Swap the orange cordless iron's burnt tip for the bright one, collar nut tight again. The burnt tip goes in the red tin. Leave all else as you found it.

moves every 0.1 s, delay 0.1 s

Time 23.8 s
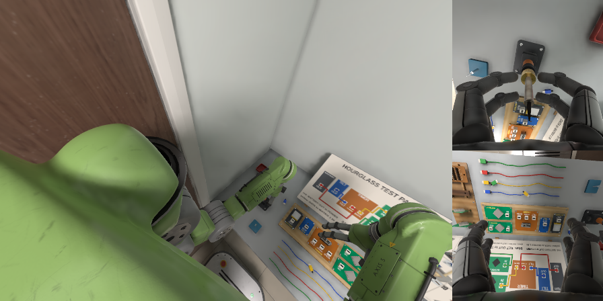C551 R604655268500600500426500567126t518426647i518574647m482574647r482426647e557618213 L559692328500600500566500575028t519522631i518478631m482479630r482521630e496638285

L491500495500559500500
L490499497500558500500
L490499499500558500500
L491500501500559500500
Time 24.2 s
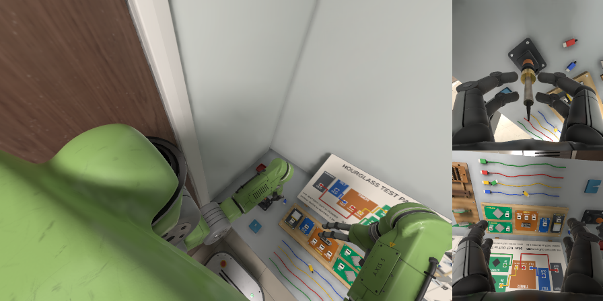C551 R604655268500600500426500567126t518426647i518574647m482574647r482426647e557618213 L555692327500600500600500499028t519522631i518478631m482479630r482521630e493636283

L491500503500559500500
L492499505500559500500
L493499506501558500500t500497500i500503500m500503500r500498500
L495500505500550500500t500495500i500509500m500505500r500492500
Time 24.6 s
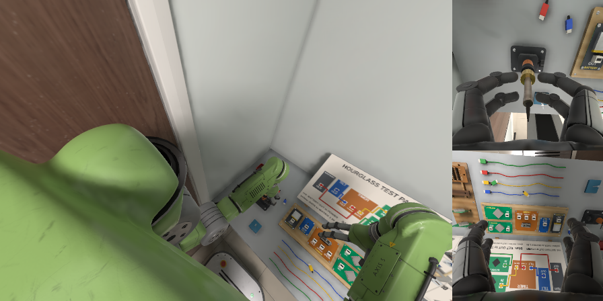C551 R604655268500600500426500567126t518426647i518574647m482574647r482426647e557618213 L552692329500600500564500423027t519522631i518478631m482479630r482521630e491633282

L496500505500541500500i500505500r500493500
L498499504500529500500t500496500i500505500m500505500r500495500
L499499502500518500500i500500499m500505500r500496500
L499499500500509500500t500502500m500505500
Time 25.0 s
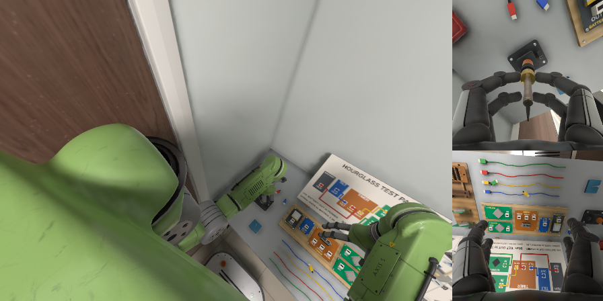C551 R604655268500600500426500567126t518426647i518574647m482574647r482426647e557618213 L551692331500600500515500401017t519517631i518483631m482484630r482514630e491631282

Lt500500499i500504498m500502499r500498499
Lt500497497i500509495m500505496r500494496
Lt500493496i500514493m500509494r500490494
hold
